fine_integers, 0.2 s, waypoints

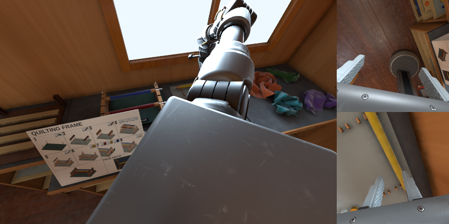R 216 -864 127, 3 -14 -99, 47 -87 14, 37. L 539 333 417, 0 0 -100, 0 -100 0, 110. Base. Head -64 53. Camera 83 -67 699, 26 -55 -80, -90 -44 0
21593,-86382,12703,29064,7307,-82,3691,53854,33250,41747,31415,-6,-2,11000,0,0,0,-11200,9193

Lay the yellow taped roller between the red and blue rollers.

20541,-86262,12277,29212,7077,-129,3691,53867,33244,41729,31414,-9,12,11000,0,0,4,-11195,9193
